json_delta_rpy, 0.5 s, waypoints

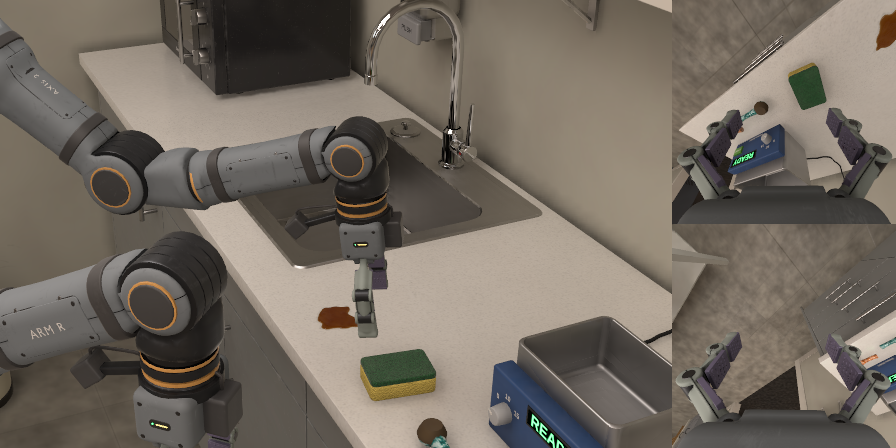R 641 -216 1141, 0 0 -100, 0 100 0, 106. L 653 256 1063, 12 2 -99, -20 98 0, 106. Camera 991 -800 1772, -31 83 -46, 94 35 0

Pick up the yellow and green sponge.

{"right": {"position": {"x": -0.1, "y": 0.1, "z": 0.0}, "rotation": {"roll": 0.0, "pitch": -0.1, "yaw": 0.0}}, "left": {"position": {"x": 14.2, "y": 52.2, "z": -53.1}, "rotation": {"roll": 2.4, "pitch": -11.7, "yaw": 19.0}}}
